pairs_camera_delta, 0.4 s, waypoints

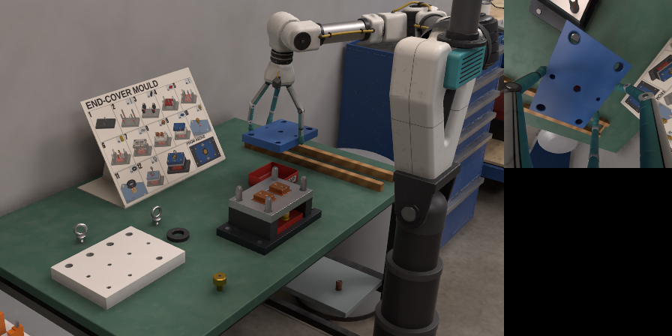R 60 -105 1952, -9 88 46, -79 -35 51, 126, tips 0 -93 198, 37 45 204, -37 43 204. Base. Camera 1735, 3 -91 -42

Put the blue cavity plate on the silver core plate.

position x=+1 y=+39 z=-93 rotation rx=-0.6 ry=+0.1 rz=-0.5 grip=-15 thumb thumb_x=+0 thumb_y=+50 thumb_z=+6 index index_x=-17 index_y=-38 index_z=-3 middle middle_x=+18 middle_y=-34 middle_z=-2
